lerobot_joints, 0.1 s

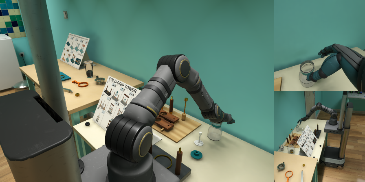R joints -14 54 -18 92 -13 -17 82, 663 14 131, 45 46 -77, 71 -70 -1, 68, tips 13 -1 105, 18 80 106, 3 80 105. Torso joints 568. Base. Camera -198 -324 708, 60 67 -44, 74 -67 -1
{"j1.pos": -13.6, "j2.pos": 54.4, "j3.pos": -18.1, "j4.pos": 91.8, "j5.pos": -12.6, "j6.pos": -16.7, "j7.pos": 82.3, "grip.pos": 84, "thumb_x.pos": 12.7, "thumb_y.pos": -0.9, "thumb_z.pos": 104.7, "index_x.pos": 17.7, "index_y.pos": 79.6, "index_z.pos": 105.6, "middle_x.pos": 3.5, "middle_y.pos": 79.9, "middle_z.pos": 105.3, "t1.pos": 568.0, "forward.pos": 0.0, "left.pos": 0.0, "turn_left.pos": 0.0}

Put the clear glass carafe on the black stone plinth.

{"j1.pos": -13.7, "j2.pos": 54.8, "j3.pos": -18.3, "j4.pos": 91.6, "j5.pos": -12.4, "j6.pos": -16.9, "j7.pos": 82.4, "grip.pos": 84, "thumb_x.pos": 12.8, "thumb_y.pos": -0.5, "thumb_z.pos": 104.9, "index_x.pos": 17.7, "index_y.pos": 80.4, "index_z.pos": 105.4, "middle_x.pos": 3.4, "middle_y.pos": 79.7, "middle_z.pos": 105.3, "t1.pos": 568.1, "forward.pos": 0.1, "left.pos": -0.1, "turn_left.pos": 0.0}
